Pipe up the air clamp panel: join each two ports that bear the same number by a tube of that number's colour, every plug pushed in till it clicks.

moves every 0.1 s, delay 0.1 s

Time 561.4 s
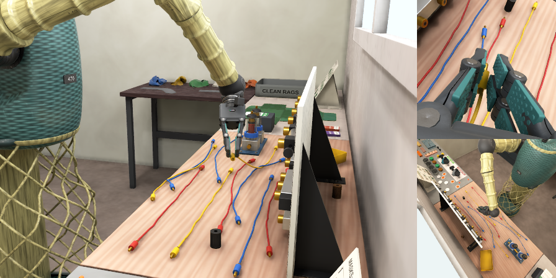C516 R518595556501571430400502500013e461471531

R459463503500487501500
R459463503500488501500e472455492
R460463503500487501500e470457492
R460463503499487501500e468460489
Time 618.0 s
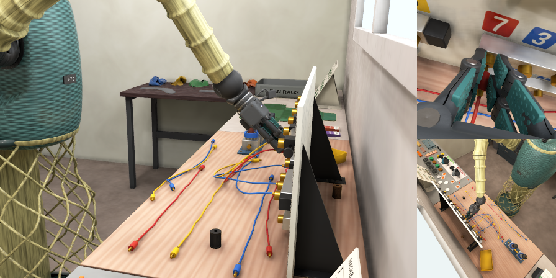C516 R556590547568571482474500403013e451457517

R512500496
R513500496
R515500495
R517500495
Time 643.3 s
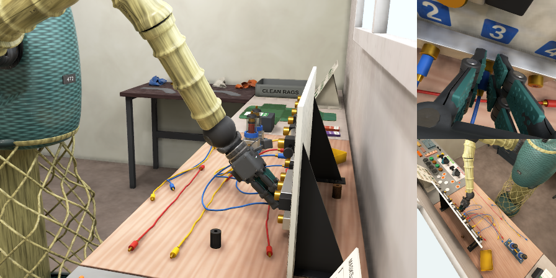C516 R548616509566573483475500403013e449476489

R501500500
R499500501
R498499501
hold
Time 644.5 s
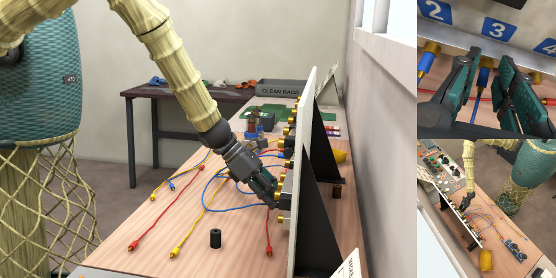C516 R546615510569570482475500403026e447477485

R478464506500504500500
R478459507500508500500
R478457509500513501500
R474464513500517501500e492461529
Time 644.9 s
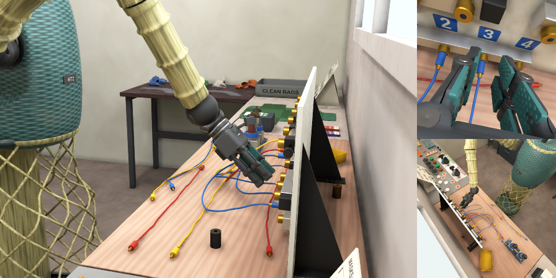C516 R537599512568569476466500406026e441463487

R466476520500518501500e496472528
R460491525500518501500e503483529
R458502527500518500500e510493530
R459509528499518500500e515500530
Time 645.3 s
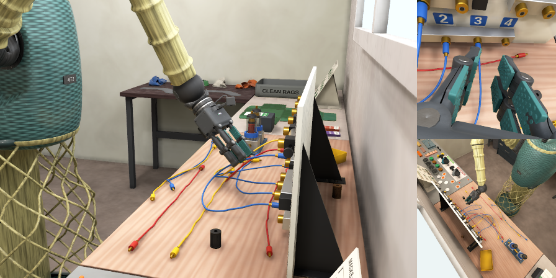C516 R521590521559570459443501418026e439450498

R459513528499519501500e517506530
R459514528500519501500
R459514529500518501500
R459514528500518501500
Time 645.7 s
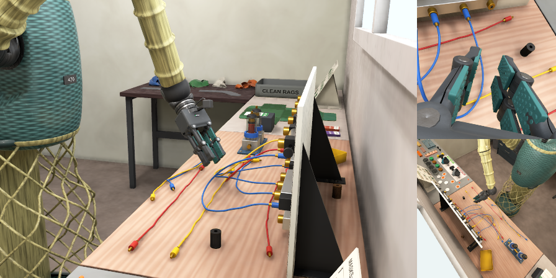C516 R503595533545570445423500437026e445451511

R459515528500518501500
R460514529500518500500
R459514528500518500500
R459514528500519501500
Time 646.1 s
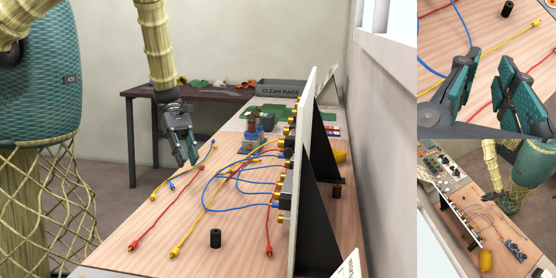C516 R488601544531570436410500456026e452457522

R459515529501519501500
R460516526501517500500
R461517523500515501500
R468517516500511501500
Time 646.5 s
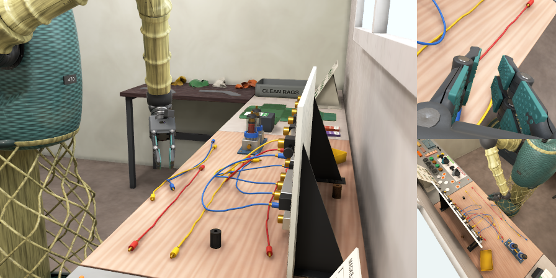C516 R468608557511571430401501484026e458465531

R480516506500506500500
R490512499
R496506499
hold
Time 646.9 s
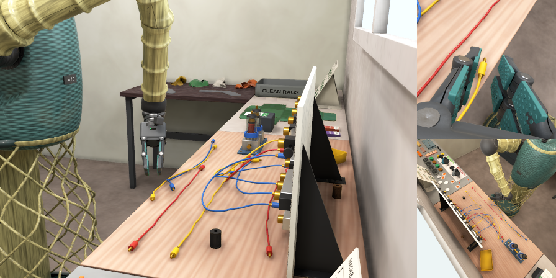C516 R460613559506570429400500492026e462472536

hold
hold
R501510488
R502521477501501500500
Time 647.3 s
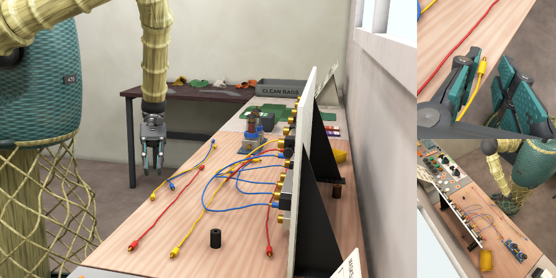C516 R460614560506570429400500492026e462472536

R502527476e506521483
R502528482501501501500e507523489
R501523491e506520497
R500516498e505515501
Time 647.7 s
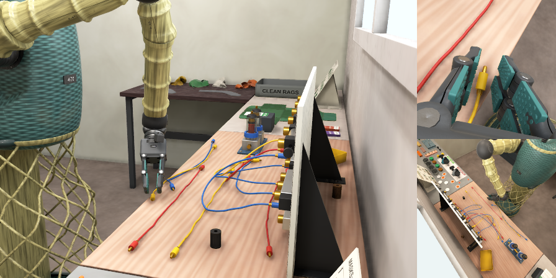C516 R461625550504571430400500494026e464480530

R499508500
R500502500
R500502500500500500474
hold
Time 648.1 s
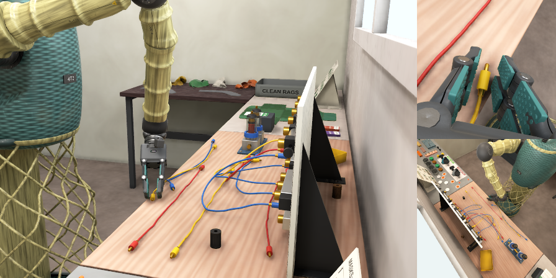C516 R461629550504571430400500494026e465484530

hold
R500502499
hold
hold
hold
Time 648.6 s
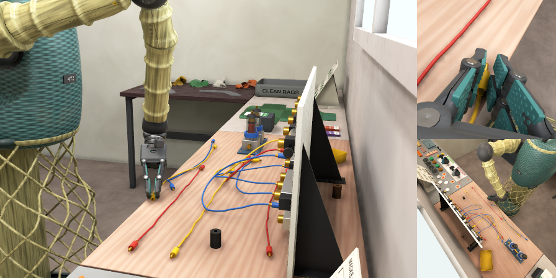C516 R461629550504571430400500494013e465484530

hold
R501488499
R504474500500499500500
R513462503500495500500
R523457507500491500500
